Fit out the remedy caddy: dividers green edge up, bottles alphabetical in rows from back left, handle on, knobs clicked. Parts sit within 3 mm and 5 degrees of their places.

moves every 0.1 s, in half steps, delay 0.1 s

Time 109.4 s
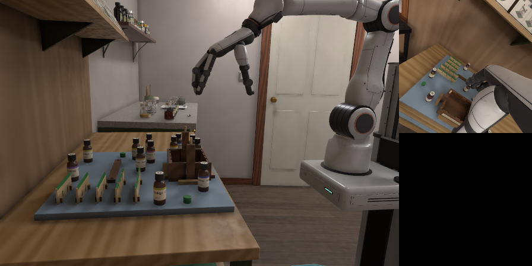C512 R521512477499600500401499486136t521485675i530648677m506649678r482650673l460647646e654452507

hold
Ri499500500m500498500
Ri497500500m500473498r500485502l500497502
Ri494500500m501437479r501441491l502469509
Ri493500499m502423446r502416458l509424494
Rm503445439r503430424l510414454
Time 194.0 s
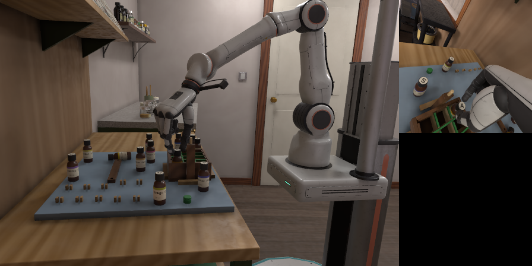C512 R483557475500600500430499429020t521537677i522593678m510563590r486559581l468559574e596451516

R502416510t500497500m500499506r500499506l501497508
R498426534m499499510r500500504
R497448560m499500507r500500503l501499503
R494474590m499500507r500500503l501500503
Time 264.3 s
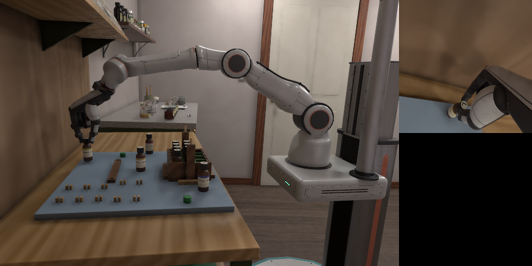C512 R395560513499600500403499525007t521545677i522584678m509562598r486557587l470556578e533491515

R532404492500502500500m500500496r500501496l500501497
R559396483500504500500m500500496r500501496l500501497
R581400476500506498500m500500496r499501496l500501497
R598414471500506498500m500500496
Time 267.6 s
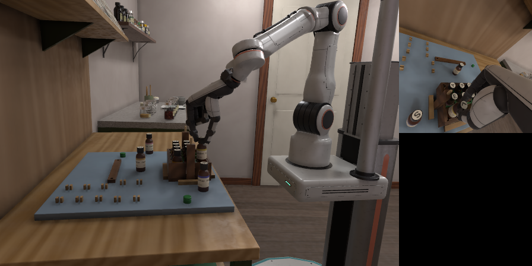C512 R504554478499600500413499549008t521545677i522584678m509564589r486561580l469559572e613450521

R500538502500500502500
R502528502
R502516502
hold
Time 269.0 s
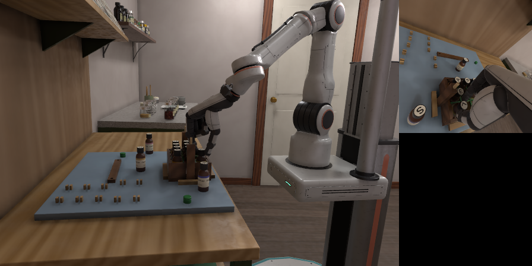C512 R504561478498600500413498549012t521542677i522588679m509564589r486561580l469559572e612450520

R498462502500498500500t501491500i500511500m500499506r500498505l501498507
R492468504500494500500t501495500i500507500m500496507r500498509l501499505
R472482509500480500500m499498509r500499507l500499503
R451494514500466498500m499501506r500499507l500500502
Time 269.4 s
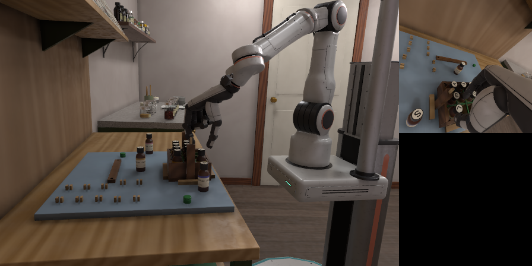C512 R502554479498600500411498545025t522533676i522599678m509561597r486557589l469556579e614450522

R439500517500458498500m500500503r500500503l500500502
R433500517500454500500m500500503r500500502l501500502
R435500517500452502500m500500503l501500502
R441496517498458504500m500501503l501500503
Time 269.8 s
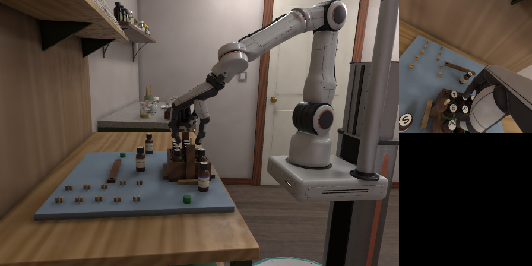C512 R489554482500600500401500515026t522533676i522600678m509561603r486557593l469556582e610450518

R451496516498466504500
R455498514498470502500
R455498514500470502500
R455498514500470502500
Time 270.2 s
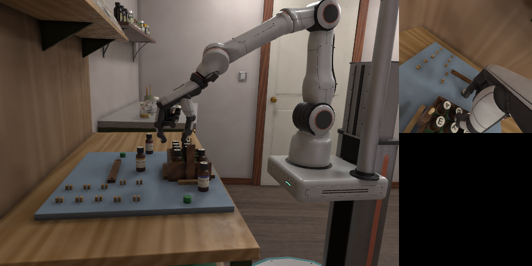C512 R478554485500600500401500489026t522533676i522600678m509562605r486557594l470556584e602450516

R455498514498468502500
R455500512498468502500
R455500512498468502500
R455498512498470500500
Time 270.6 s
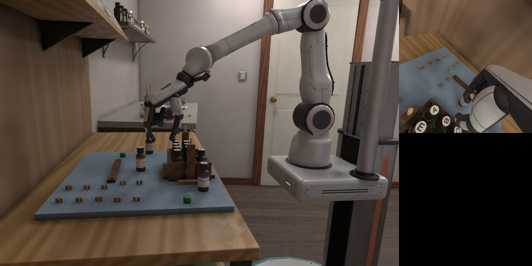C512 R468553487499600500406499465026t522533676i522600678m509562605r486557594l470556584e592452516

R449498514498464500500
R441498515498458502500
R437502517498456502500
R451510514498466500500
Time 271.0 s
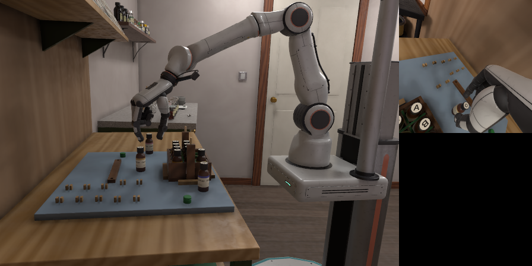C512 R456553490499600500420499440026t522533676i522600678m509562605r486557594l470556584e576456517

R467516510498476500500
R486510505
hold
hold
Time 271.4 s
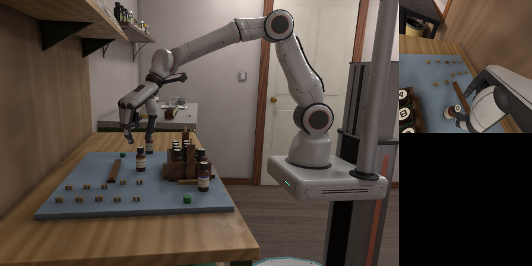C512 R450556492500600499430499429026t522533676i522600678m509562605r486557594l470556584e568460518

hold
R502514500t500502500i500497500
R502528500502498500500t500504500i500495500
R502536500
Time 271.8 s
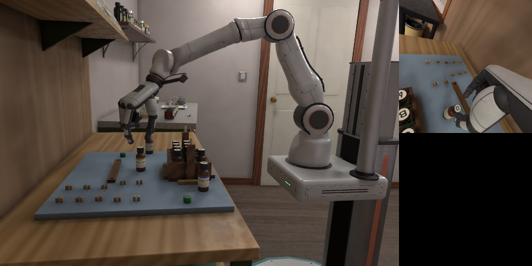C512 R450558492499600500430499429025t522534676i522599678m509562605r486557594l470556584e567460518

R502530500500500500500t499503500i499495500
R504520500t499503500i499495500
R502512500i500495500
R502506500t500503501i500494500
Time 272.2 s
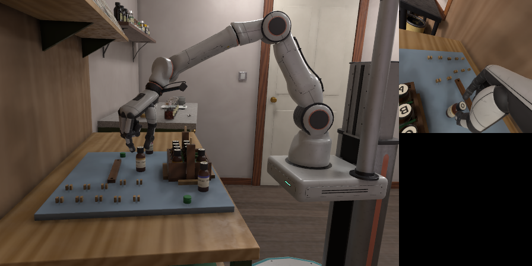C512 R450564491500600500430500429018t521539676i521593678m509562605r486557594l470556584e566461518

Rt500503501i500494500
Rt500504500i500494500
Rt500506500i501494500
Rt500506500i501494500
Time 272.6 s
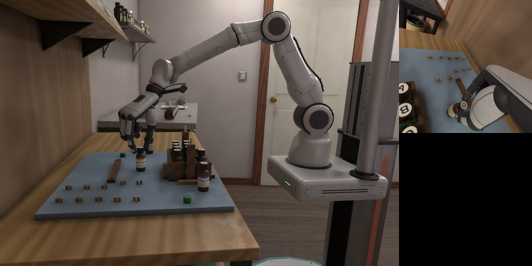C512 R450564491499600500430500429011t521542677i522586678m509562605r486557594l470556584e566461518

Rt500501499i500498499
R502496502t501507497i501492497m500500498r500500498l500500499
R502492502t501514496i502486495m500499495r500500496l500500496
R502480502t502519495i503483494r500500496l501500496
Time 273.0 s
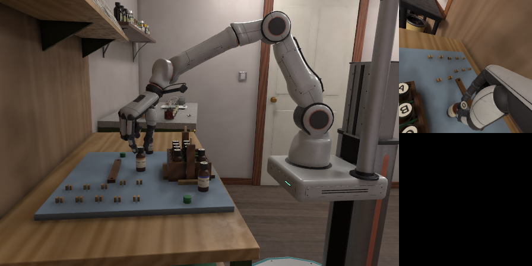C512 R450564491500600500430500429008t521543676i522584678m509562604r486557593l470556583e566461518

R504464500t502518495m500500495r500500496l501501496
R512436499m500500495r500500496l501501497
R528410497r500500496l501501497
R556394497m500500496r500501496l500501497
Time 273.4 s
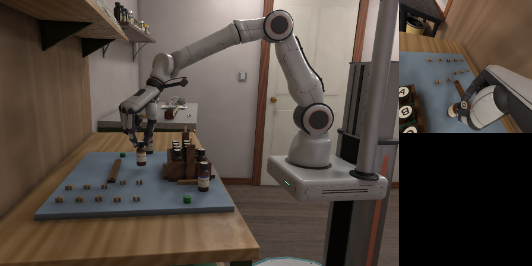C512 R452555491499600500430499429007t521545676i523584678m509562598r486557587l470557578e572458518

R582394496m500500496r500501496l500501497
R604406493
R619422492m500500496r499501496l500501497
R623452492
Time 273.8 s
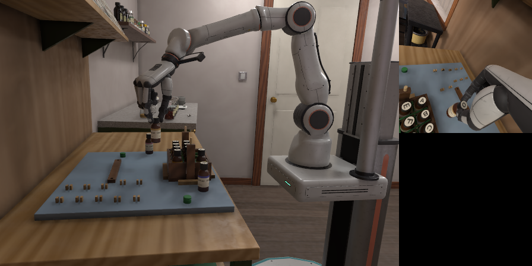C512 R470534490498600500430498429007t521545676i523584678m509562593r486558583l470558575e596451518

R620480494m500501497r499501497l500501498
R610508493m500502498r500502498
R596532495
R566560495
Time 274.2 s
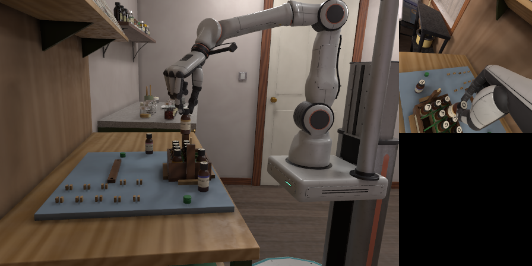C512 R495531488498600500430498429008t521545676i523584678m510563590r486559580l469559572e619451518

R538578498
R518570499
R506544500
R502520502
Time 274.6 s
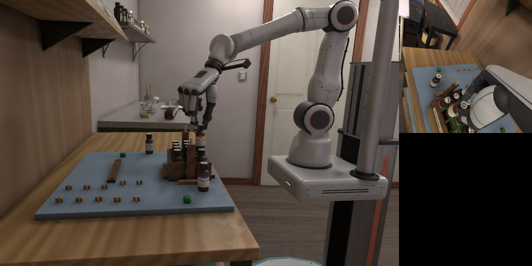C512 R502545488499600500430499429008t521545676i523584678m510564589r486560580l469559572e620451518

hold
hold
hold
R500508502500500502500
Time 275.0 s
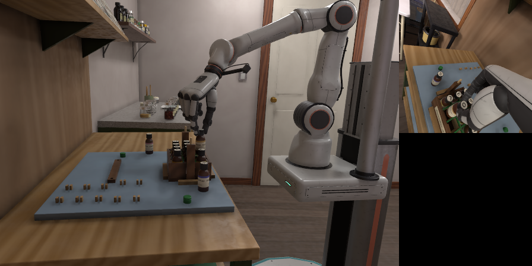C512 R502547488499600500430500429008t521545676i523584678m510564589r486560580l469559572e620451518

R500516502
R500522502498500502500
R502526500
R502536500
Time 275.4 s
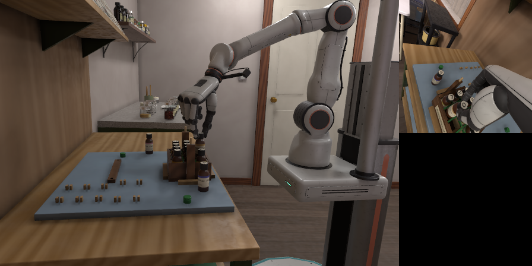C512 R502551488498600499430498429008t521545676i523584678m510564589r486560579l469559572e619451518

R500542500
R500542502
R502534502
R502522502
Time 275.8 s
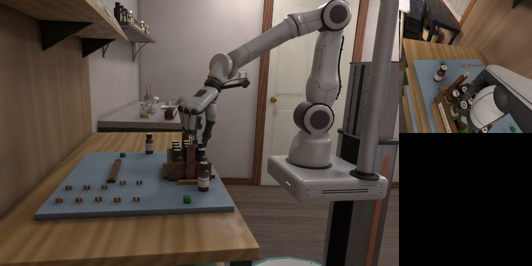C512 R502560488499600499430498429008t521545676i523584678m510564589r486560579l469559572e614450518

R500510502
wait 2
R502502500t502513497i502487496r500501500
Rt501504499i501496499
Rt500499500i500501500r500499500
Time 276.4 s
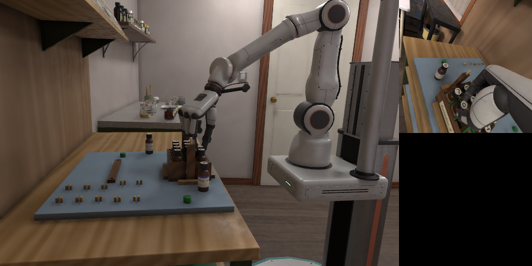C512 R502562488498600499430498429010t521543676i523585678m510564589r486560580l469559572e614450518

Rt500499500i500501500r500499500
R500498500t500498500i499502500
R500492500t500498500i499502500
R500478500t500494500i499507500m500499502r500500502l500499502
R502462500t500490500i499513500m500501505r500497504l500499504
R502436498t500492500m499500507r500498508l500498504
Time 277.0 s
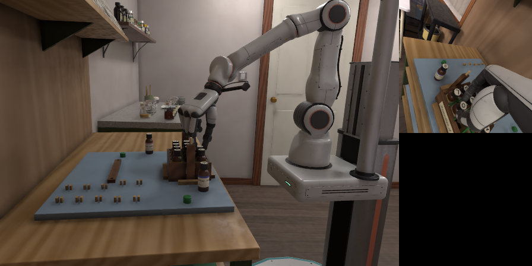C512 R502559488498600499430498429017t521539677i522590678m510563591r486559581l469559574e616450518

R500414492t500496500m500496508r500499506l501498508
R503424470502496500500m499498509r500500504l501498506
R507450442502494498500m500499507r500500503l500501504
R508482410500490498500m500502505r499500503l500500503
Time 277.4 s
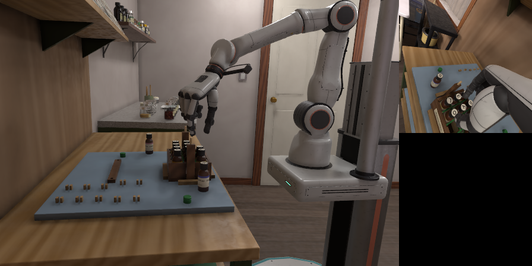C512 R502544483498600500431498428026t521533677i521600678m509561601r486557588l469556581e622451519

R509506388498488498500m500501503r499500503
R512538386498488498500r500500503
R511560396498490500500r500500503l501499501
R508562426498492500500
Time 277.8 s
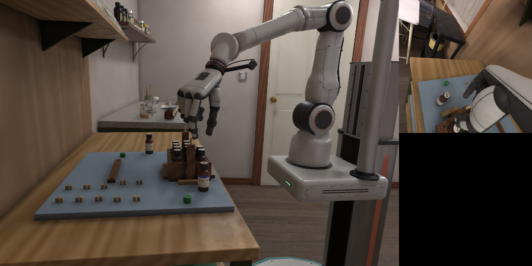C512 R504547460500600501437500422027t521533677i521600678m509562605r486557592l469556584e613450519

R506546454
R503522480496498502500
R502506496
hold
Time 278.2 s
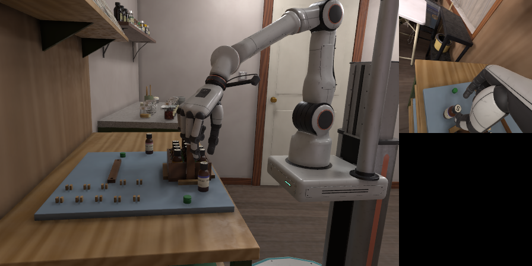C512 R505556451499600501440500420027t521533677i521600678m509562605r486557594l470555585e608450518

hold
hold
hold
R500514502t500505500i500494500
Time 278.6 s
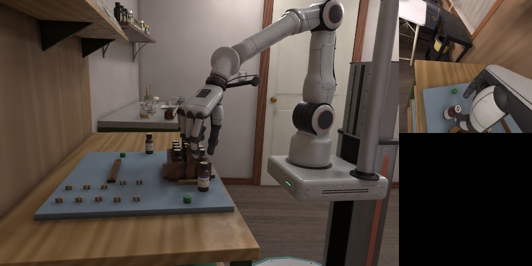C512 R505556451499600500440499420027t521533677i521600678m509562605r486557594l470555585e609450518

R500530502
R502536502t500505500i500494500
R502530502t500504500i500494500
R500520502t500504500i500494500
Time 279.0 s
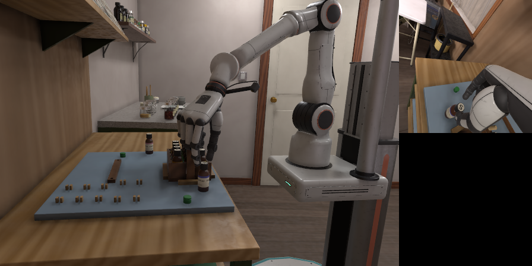C512 R505562451499600500440499420019t521538677i522594678m509562605r486557594l470555585e606450517

R500514502t500504500i500493500
Rt500504500i500493500
R502500502t500504500i501493500
Rt500504500i501493500
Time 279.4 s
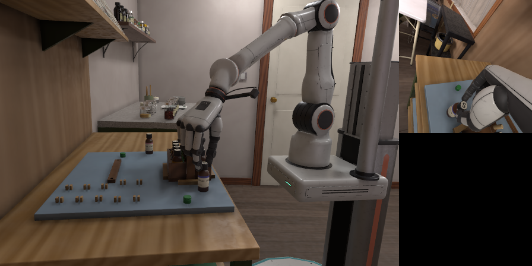C512 R505564452499600500440499420010t521543677i522586679m509562605r486557594l470555585e605450516

Rt500503499i501495498
Rt501510497i502489496m500500497r500501497l500501497
Rt502517495i503484494m500500495r500500496l501501496
Rt502518495i503483494r500500496
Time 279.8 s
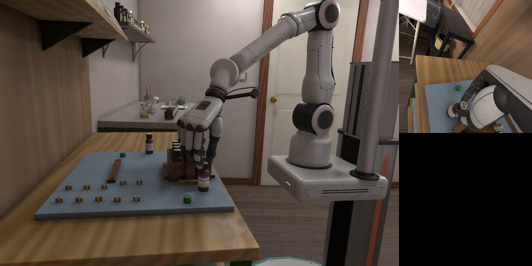C512 R505564452499600500440499420008t521543677i523583678m509562603r486558592l469556583e605450516

R500492502t501518495m500500495r500500496l501501496
R500480502i502483494m500500496r500500496
R502462502t502518495m500500496r500501496l501501497
R505436512m500500496r500501496l500501497
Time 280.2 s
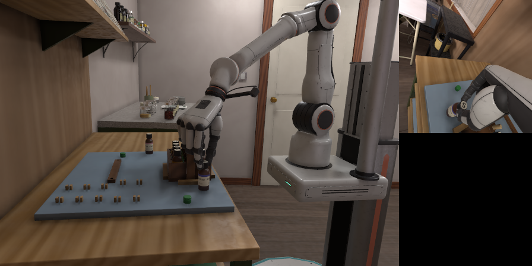C512 R505562452499600500440499420008t521544676i523583678m509562597r486557587l470557578e607450517

R513414527500502500500
R522398551500504500500m500500496r500501496l500501497
R528396575500506498500m500500496r500501496l500501497
R525406597500508498500
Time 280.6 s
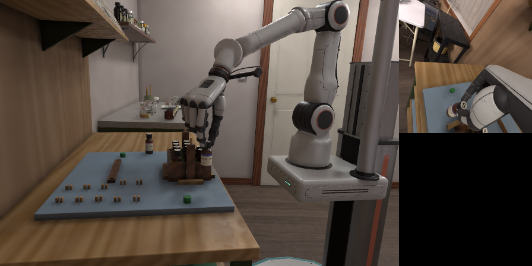C512 R508543459498600499438498422008t522544676i523583678m509563593r486559582l469559575e622451522

R515422611502508498500m500501497r499502498l500501498
R494450614502508496500
R473478609502508496500
R457510596504508496500
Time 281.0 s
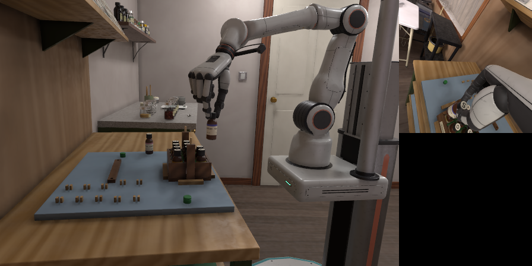C512 R510529482498600498433497426008t522544676i523583678m509564590r486560580l469560572e630453519

R454534580504506498500
R463560554502504498500
R476578533
R489570515504502500500
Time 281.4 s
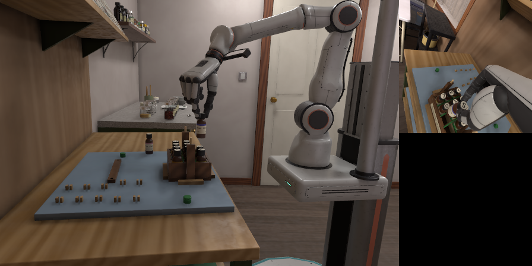C512 R501538496500600498430499428008t522544676i523583678m509564590r486560580l469560572e620451517

R498546506
R502522500
R502506500
hold
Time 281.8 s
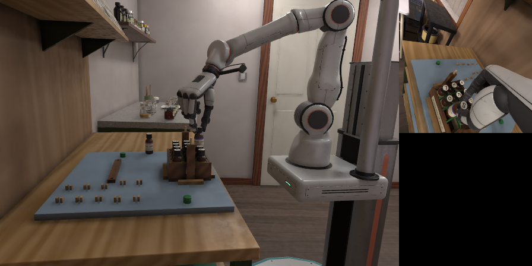C512 R500547498500600500430500429008t522544676i523583678m509564590r486560580l469560572e618451517

hold
R500506500
R500514500
R500522502
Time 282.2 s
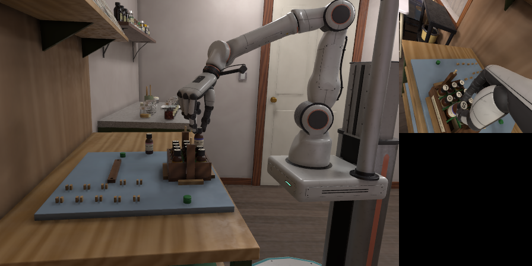C512 R500548498499600500430500429008t522544676i523583678m509564590r486560580l469560572e617451517

R500526502500500502500
R500536500
R502542500
R500542500
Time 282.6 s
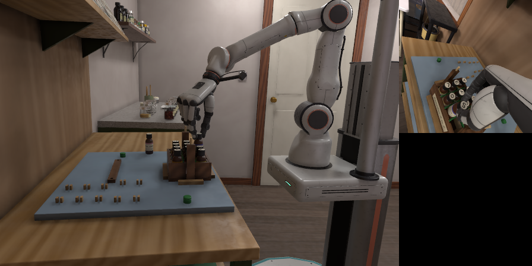C512 R500555498499600500430499429008t522544676i523583678m509564590r486560580l469560572e614450517

R500534502
R502522502
R502510500
hold
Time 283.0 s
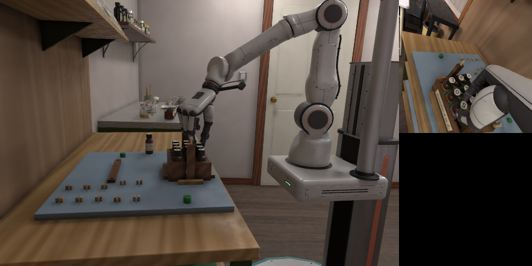C512 R500562498499600500430499429008t522544676i523583678m509564590r486560580l469560572e612450518

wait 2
R502502502t501509498i501491498
Rt500499500i500499500
Ri500501500
Rt500498500i500501499
R500498500t500498500i500502500
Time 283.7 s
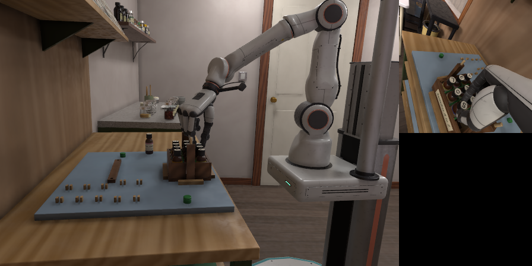C512 R500562498499600500430499429011t521542676i522585679m509564589r486560580l469560572e612450518

R500492500t500497500i499503500
R500476500t500492500i499512500m500498504r500500504l501497503
R500456502t500491500i499513500m500496506r500498505l500498504
R498428506t500494500m500499510r500496506l501497508
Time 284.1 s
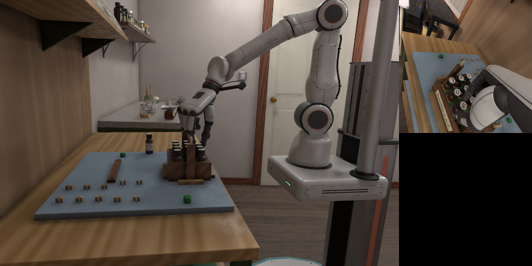C512 R500559498499600500430499429020t521537677i522593678m509562592r486560582l469558574e614450517

R489412511502500500500t500499500m500500507r500498508l500499505
R469428529504498502500m500500504r500500506
R448456550504496502500m499500503r500501505l501500502
R422482572504494504500m499500503r500500503l501500502
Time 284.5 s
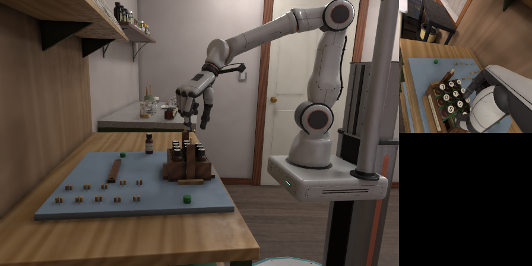C512 R496543502497600502430499428026t521533677i521600678m509561600r486558590l469556580e614450517

R410494586506492506500m500500503r500500503l501500502
R405500592508492508500m500500503l500500502
R403502593508494510500m500501503r500500501l500500502
R403504591508494510500
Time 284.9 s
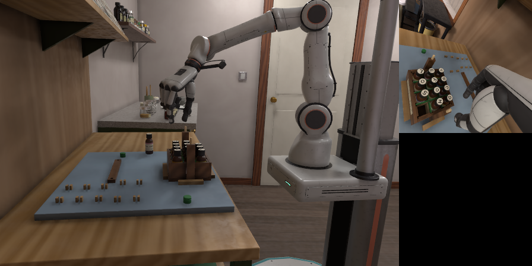C512 R476542521492600506435499424025t521534677i521600678m509561603r486558594l469556583e593452522

R406510590510494510500l501499501
R408534588510494510500l501499501
R418560578508494510500
R441564557506496508500
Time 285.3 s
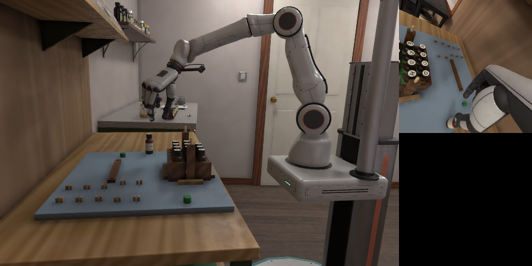C512 R456547540486599510439500421026t521534677i521600678m509561605r486557594l470555584e573458531

R464548536504498506500
R485522515
R498506504
hold
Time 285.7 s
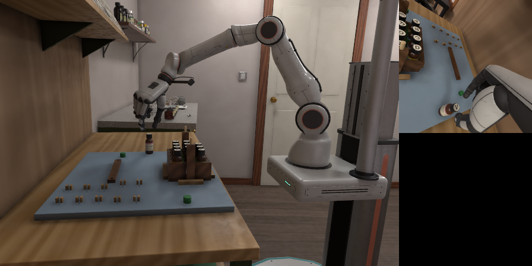C512 R448556547484598512440500420026t521534677i521600678m509561605r486557594l470555585e567462534

hold
hold
hold
R502496498
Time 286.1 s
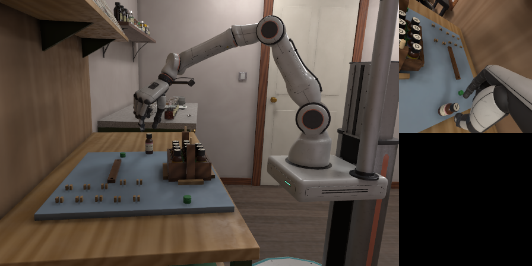C512 R448556547483598512440500420026t521534677i521600678m509561605r486557594l470555585e567462534

hold
hold
R502498498
hold
hold
